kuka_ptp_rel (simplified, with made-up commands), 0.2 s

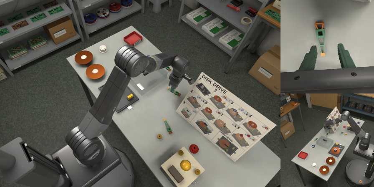R joints -7 54 64 0 63 79, 676 10 69, -1 0 -100, -95 -30 1, 42. Torso joints 492. Base. Camera 81 -389 1100, 33 41 -85, 79 -62 1

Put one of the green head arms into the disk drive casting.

PTP_REL {A1 1.18, A2 3.24, A3 -2.81, A4 0.24, A5 -0.75, A6 -0.18}
